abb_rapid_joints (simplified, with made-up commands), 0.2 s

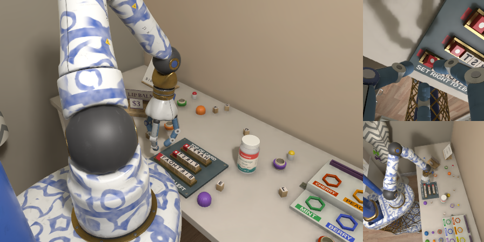R joints -45 39 -39 125 46 42 82, 381 84 801, -16 5 -99, -36 -93 1, 31, tips 0 -24 146, 21 11 147, -19 12 146. Torso joints 507. Base. Camera -235 -273 1361, 75 34 -56, 42 -91 0
MoveAbsJ [-44.6,39.4,-39.4,125.3,45.6,41.8,82.1], v10, fine, tool0;
g_MoveTo 31.0;
Set_thumb [0.0,-23.5,145.8];
Set_index [21.4,11.2,146.6];
Set_middle [-19.4,12.1,146.4];
Set_torso [507.3];
Set_base [0.0,0.0,0.0];

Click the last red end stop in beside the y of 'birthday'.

MoveAbsJ [-41.9,41.9,-38.4,121.9,44.7,46.9,82.0], v80, fine, tool0;
g_MoveTo 34.2;
Set_thumb [0.0,-25.0,145.8];
Set_index [22.3,13.3,146.5];
Set_middle [-20.9,12.8,146.5];
